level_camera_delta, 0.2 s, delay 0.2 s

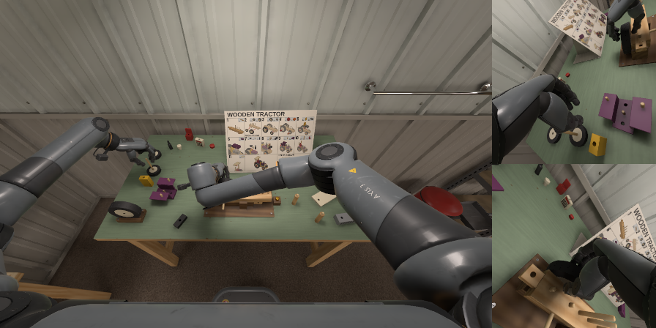R -107 608 407, 24 97 0, -6 1 100, 34, tips 17 21 124, 26 72 125, 6 72 125, -15 71 121. L -419 552 478, 2 100 -1, -74 0 -68, 20, tips 17 -28 123, 25 -65 125, 6 -65 124, -13 -41 66. Base. Head 0 50. Camera 1527, 0 77 64, 100 0 0

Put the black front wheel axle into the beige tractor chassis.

R501469499500500500501t500500500i500500500m500500500r500500500 L453522552499471500499t500500500i500501500m500500500r500500500 B500500500
